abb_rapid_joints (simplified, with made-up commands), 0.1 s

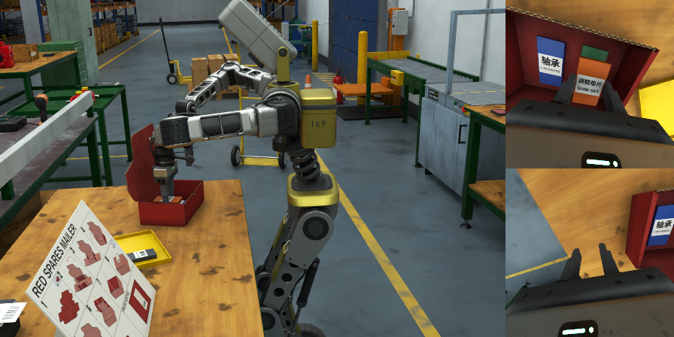R joints 104 51 -117 113 -88 72 -120, 404 -216 916, 0 0 -100, 0 100 0, 34. L joints 89 22 -106 94 88 -73 66, 435 55 872, 0 -1 -100, 12 99 -1, 49. Torso joints 424. Base. Camera 35 1721 1514, 6 -95 -31, -100 -5 -3
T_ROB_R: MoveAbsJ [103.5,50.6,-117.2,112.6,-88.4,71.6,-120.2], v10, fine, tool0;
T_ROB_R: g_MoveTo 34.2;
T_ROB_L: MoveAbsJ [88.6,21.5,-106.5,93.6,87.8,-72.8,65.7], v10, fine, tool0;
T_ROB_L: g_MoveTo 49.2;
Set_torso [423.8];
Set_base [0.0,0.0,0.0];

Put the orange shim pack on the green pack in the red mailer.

T_ROB_L: MoveAbsJ [85.6,20.7,-107.7,91.7,85.2,-70.6,65.5], v200, fine, tool0;
T_ROB_L: g_MoveTo 39.1;
